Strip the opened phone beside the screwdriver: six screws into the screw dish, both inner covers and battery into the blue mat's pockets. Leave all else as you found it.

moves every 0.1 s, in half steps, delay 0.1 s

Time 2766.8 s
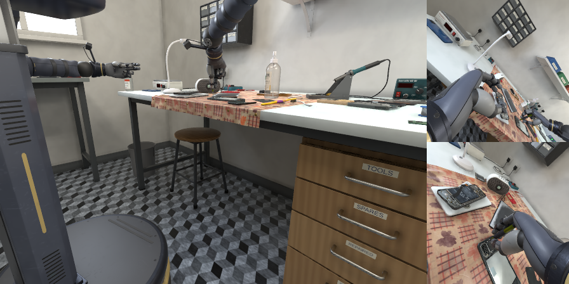C517 R498508496501599516512484598009t517535623i524561626m505558624r490543556l478542551e527432398 L403486529597500475475500403035t515478624i524428625m506428625r490460566l478461559e312483448

Rm501505501r500498507l501498506
Rt499498500r500500504l501499502
Rr500500504l500500502
Rr500500502l500500502
R501512498498504499500r500500502
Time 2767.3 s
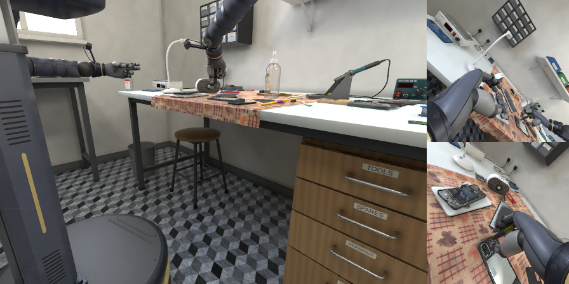C517 R498508496501599516512484598022t515529624i524566625m506565625r490541563l478540556e527432398 L403486529597500475475500403035t515478624i524428625m506428625r490460566l478461559e312483448

R501510498498518499500r500500502
R500510500497536501500r500500501l501500502
R497510501499554502500r500499501
R497510501500568500500r500499501e476544537
R497510501498576499500e470542554
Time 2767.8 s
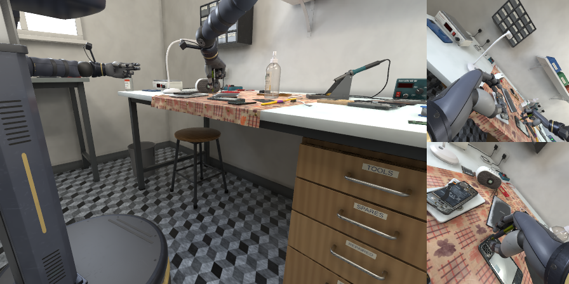C517 R498508497504599515536485592022t515528624i524566625m506565625r490541565l479539559e525438400 L403486529597500475475500403035t515478624i524428625m506428625r490460566l478461559e312483448

R496510502498576499500e463544562
R498510503498576499500e457542567
R499510502498578499500e451540568
R499510502498576499500e445538567
R498510503497574501500e444534561
